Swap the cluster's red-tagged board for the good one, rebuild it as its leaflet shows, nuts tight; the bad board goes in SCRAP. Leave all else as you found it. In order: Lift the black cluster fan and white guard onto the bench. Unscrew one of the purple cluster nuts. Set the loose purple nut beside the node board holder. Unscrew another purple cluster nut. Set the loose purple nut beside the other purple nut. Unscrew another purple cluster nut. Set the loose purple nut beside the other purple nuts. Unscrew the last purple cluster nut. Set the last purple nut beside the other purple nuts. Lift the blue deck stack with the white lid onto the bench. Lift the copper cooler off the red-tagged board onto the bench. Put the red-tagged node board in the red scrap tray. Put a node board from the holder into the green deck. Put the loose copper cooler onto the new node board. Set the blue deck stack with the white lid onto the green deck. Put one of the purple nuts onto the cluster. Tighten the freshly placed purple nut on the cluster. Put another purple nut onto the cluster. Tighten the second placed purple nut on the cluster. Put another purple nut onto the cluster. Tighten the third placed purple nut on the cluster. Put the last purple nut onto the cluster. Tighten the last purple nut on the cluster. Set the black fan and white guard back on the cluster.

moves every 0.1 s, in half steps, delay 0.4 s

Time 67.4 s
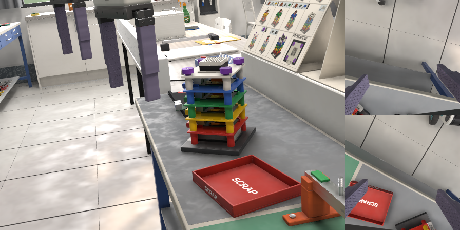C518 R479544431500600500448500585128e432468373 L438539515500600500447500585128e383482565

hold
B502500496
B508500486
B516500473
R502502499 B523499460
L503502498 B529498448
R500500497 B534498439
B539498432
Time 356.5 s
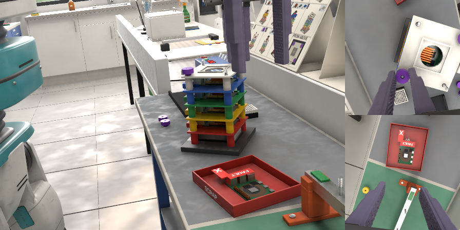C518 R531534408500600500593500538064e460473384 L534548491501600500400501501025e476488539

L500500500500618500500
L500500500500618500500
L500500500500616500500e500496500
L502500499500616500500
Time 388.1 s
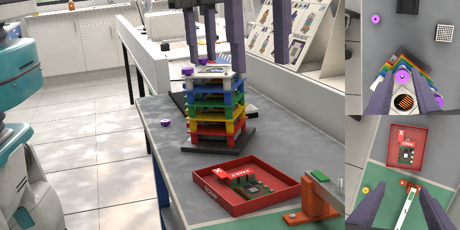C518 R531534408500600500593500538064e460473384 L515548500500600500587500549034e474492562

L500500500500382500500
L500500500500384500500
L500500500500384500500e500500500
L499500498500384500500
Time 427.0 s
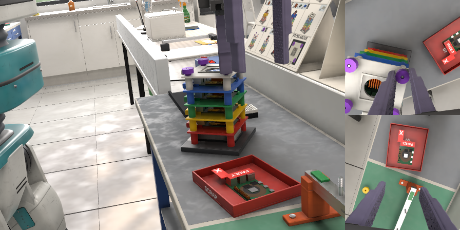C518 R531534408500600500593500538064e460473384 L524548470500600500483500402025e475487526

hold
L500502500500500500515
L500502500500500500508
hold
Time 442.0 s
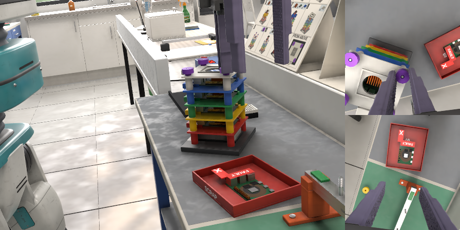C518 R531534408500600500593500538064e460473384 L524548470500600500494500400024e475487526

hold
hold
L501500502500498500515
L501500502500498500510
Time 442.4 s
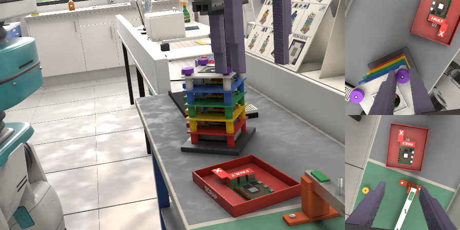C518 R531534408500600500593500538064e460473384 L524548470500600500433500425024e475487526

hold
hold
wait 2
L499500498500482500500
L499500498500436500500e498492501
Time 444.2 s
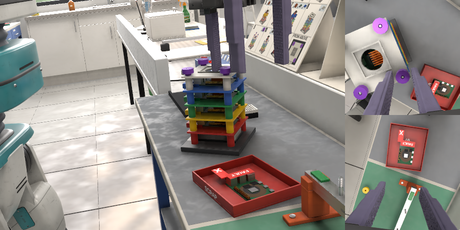C518 R531534408500600500593500538064e460473384 L524548470500600500585500447034e475487526

L497500500500382500500
L499500498500382500500e498496501
L500500500500384500500
L501500502498384501500
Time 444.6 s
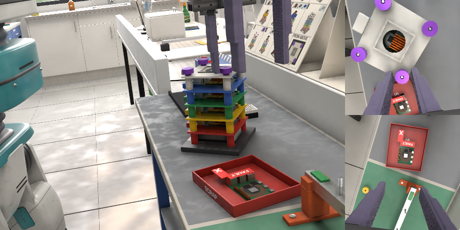C518 R531534408500600500593500538064e460473384 L525548470500600500595500532034e475487526

L500500500498382501500
L500500500500382500500e500496497
L500500500500384500500
L500500500500384500500
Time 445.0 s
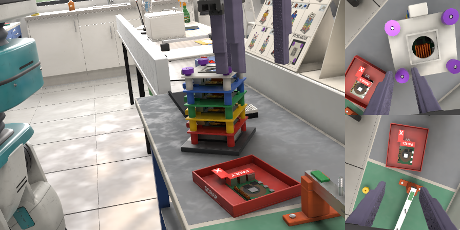C518 R531534408500600500593500538064e460473384 L524548470501600500535499594034e475487526

L500500500500382500500
L500500500500382500500e500498500
L500500500500402500500
L500500500500446500500
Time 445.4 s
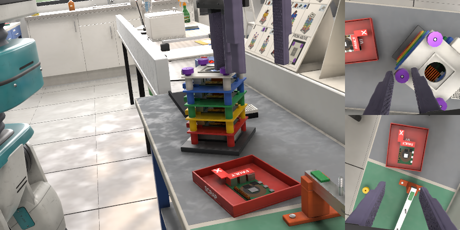C518 R531534408500600500593500538064e460473384 L524548470500600500450500586034e475487526

hold
hold
hold
L500500500499500498495
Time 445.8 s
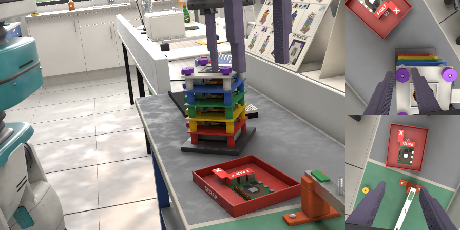C518 R531534408500600500593500538064e460472384 L524548470500600500402500521034e475487526

hold
L500500500500500500495
hold
hold
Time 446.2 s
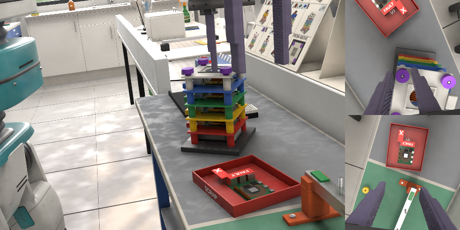C518 R531534408500600500593500538064e460473384 L524548470500600500401500514034e475487526

L500500500500502500495
hold
L500500500500500500495
L500500500500500500495
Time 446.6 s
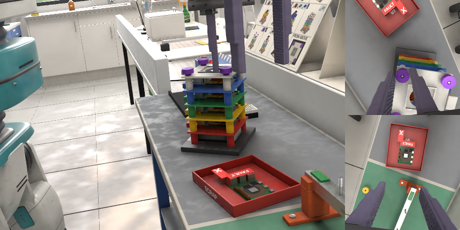C518 R531534408500600500593500538064e460473384 L524548470500600500401500514029e475487526

hold
hold
hold
L500500500500518500504
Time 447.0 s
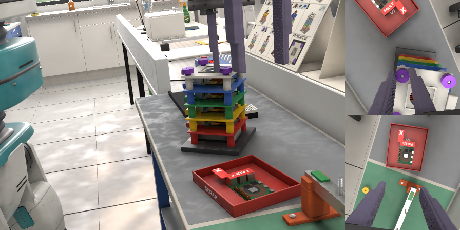C518 R531534408500600500593500538064e460473384 L524548470500600500401500514025e475487526

L500500500500562500500
L500500500500600500500e500496500
L500500500500616500500
L500500500500618500500
L500500500500616500500
L498500501500616500500e502496499
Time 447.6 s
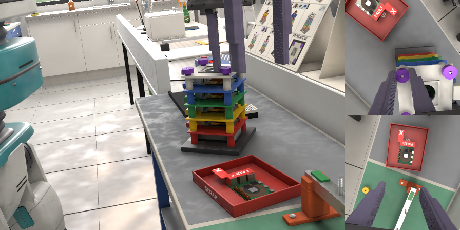C518 R531534408500600500593500538064e460473384 L524548470500600500410500544025e475487526

L498500501500618500500
L498500501501618502500
L498500501501618502500
L498500501500618500500e500496503
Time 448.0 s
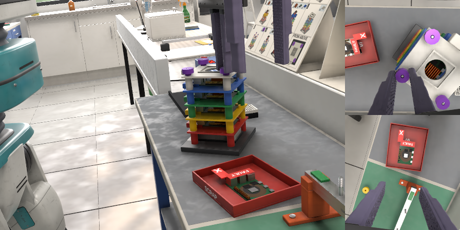C518 R531534408500600500593500538064e460473384 L524548470500600500477500597025e475488526

L500500503500616500500
L500500503500616500500
L500500503502618499500
L500500503502618499500e502496499
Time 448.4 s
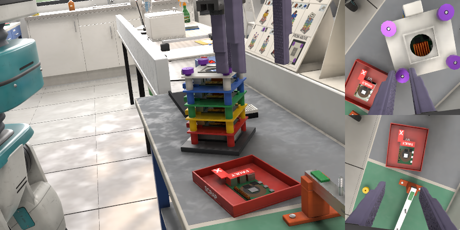C518 R531534408500600500593500538064e460473384 L524548470500600500561500579025e475488526

L500500503500616500500
L500500503500616500500
L501500502502618499500
L501500502502618499500e499494498
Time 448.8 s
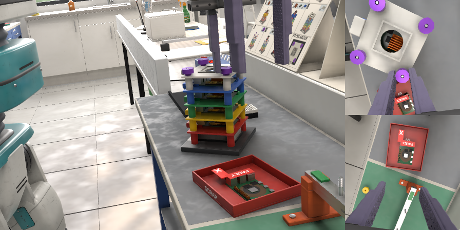C518 R531534408500600500593500538064e460473384 L524548470500600500600500503025e475487526

L501500502500618500500
L501500502500618500500
L501500502500618500500
L498500501500620500504
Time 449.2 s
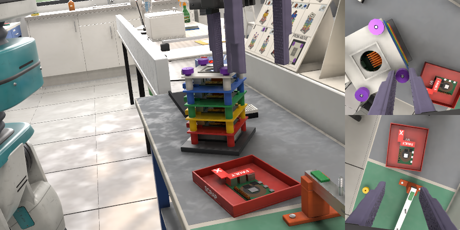C518 R531534408500600500593500538064e460473384 L524548470500600500566500425025e475487526

L498502501500618500500e499496506
L498502501500600500504
L501500502500556500504
L501500502500518500504
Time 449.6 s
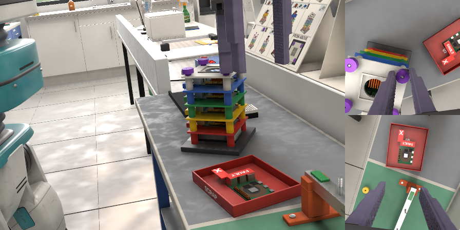C518 R531534408500600500593500538064e460473384 L524548470500600500484500401024e475487526

hold
hold
hold
hold
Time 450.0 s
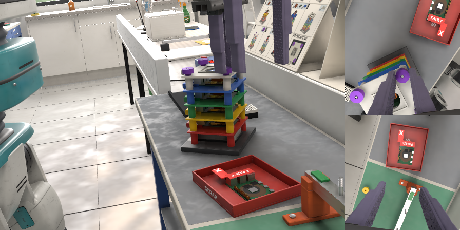C518 R531534408500600500593500538064e460473384 L524548470500600500433500426026e475487526

L501500502500500500539
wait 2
L499500498
L499492498
L500470500
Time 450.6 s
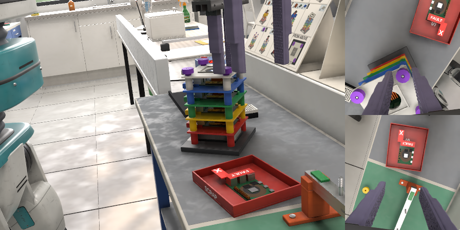C518 R531534408500600500593500538064e460473384 L524548470500600500433500426047e475487526

L504456512500484500500
L512464539502446499500
L518480561500414500500
L521490569500402500500e502492553
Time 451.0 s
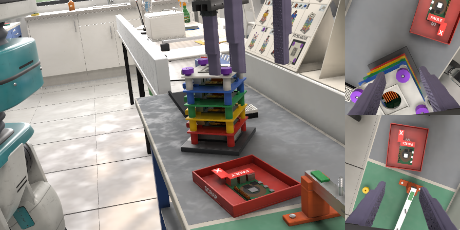C518 R531534408500600500593500538064e460473384 L524548470500600500433500426064e475487526

L521496572500400500500e501494554
L521498572500398500500e501498549
L519498573501398502500e500500543
L519496573501398502500e497500542
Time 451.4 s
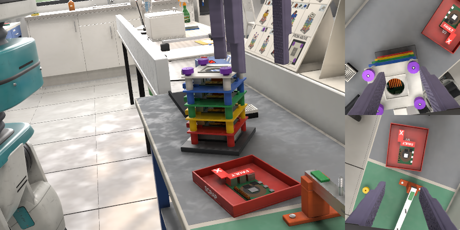C518 R531534408500600500593500538064e460473384 L527540477500600500464500407064e476484532

L520500570500398500500e497500542
L519506566500398500500e496504538
L518512561500400500500e497506532
L517520557500400500500e499508526
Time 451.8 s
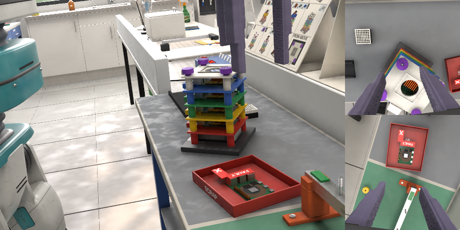C518 R531534408500600500593500538064e460473384 L532539493500600500539500408064e476483542

L514530549501398502500
L511542542500398500500
L510552537500398500500
L508562531500398500500
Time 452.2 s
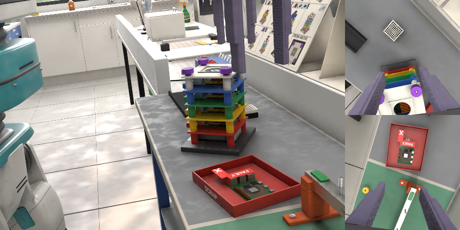C518 R531534408500600500593500538064e460473384 L536540507500600500592500461064e475483551

L510568527500398500500e500530510
L509570526500400500500e499526508
L506568525500400500500
L506568525500398500500
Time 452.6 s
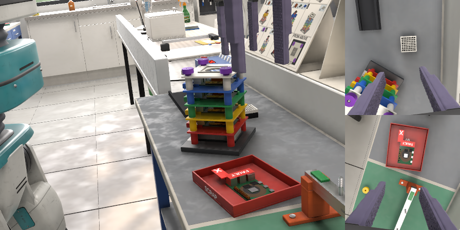C518 R531534408500600500593500538064e460473384 L539549517500600500593500536064e475488556

L506564525500406500500
L506552518500424500500
L505534514502446499500
L502516506500474500500
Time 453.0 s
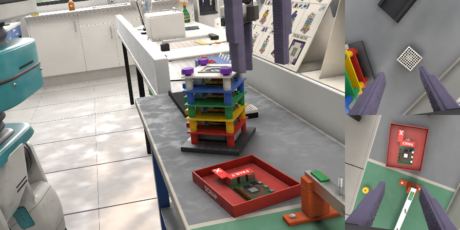C518 R531534408500600500593500538064e460473384 L541564523500600500542500591064e474495558

L501504502500494500500
hold
hold
L499512498
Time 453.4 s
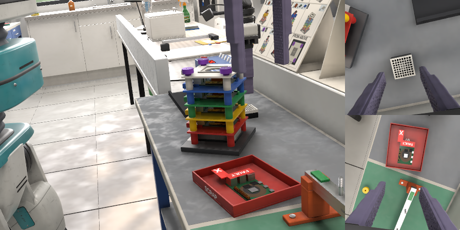C518 R531534408500600500593500538064e460473384 L542576527500600500485500599064e474501558

L499526498
L499540498
L500544500
L500546500
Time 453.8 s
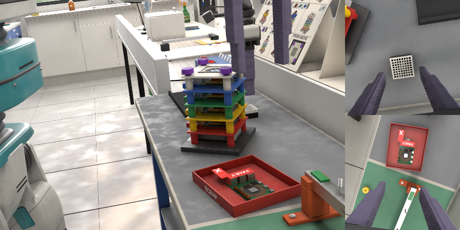C518 R531534408500600500593500538064e460473384 L542576527500600500482500598064e474502558

L502544499
L500534500
L500522500
L501510502
